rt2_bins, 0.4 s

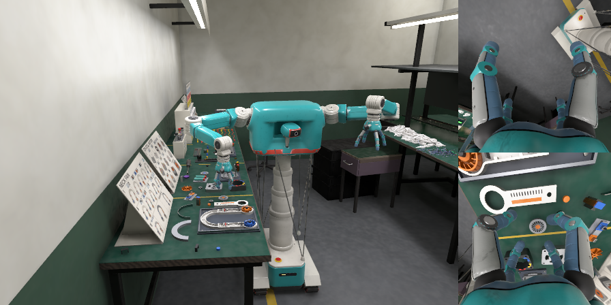R 444 -393 901, 0 -1 -100, -78 -63 0, 65, tips 0 -44 123, 34 0 123, 0 34 123, -34 0 123. L 394 359 1071, 0 0 -100, 0 -100 0, 126, tips 0 73 123, 73 0 123, 0 -73 123, -73 0 123. Base. Camera 1888 -414 1516, -95 3 -30, 4 100 -2

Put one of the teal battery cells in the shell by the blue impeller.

0 85 92 128 129 128 230 172 128 137 127 124 128 127 128 124 127 132 128 127 128 128 128 128 128 128 0 128 128 128 128 128 128 128 128 128 128 128 128 128 128 128
